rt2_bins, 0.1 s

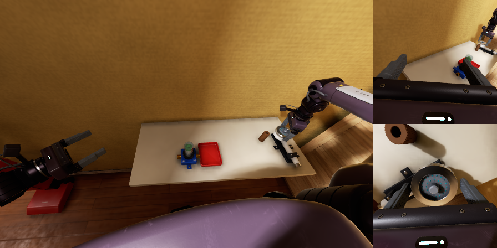R 398 -644 70, 0 0 -100, 83 -56 -1, 98. L 422 241 261, 57 -80 -17, -81 -59 8, 110. Base. Camera 128 -19 641, 61 -15 -78, -23 -97 0

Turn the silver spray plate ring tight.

0 128 128 128 128 128 128 40 128 128 128 128 128 128 0 128 128 128
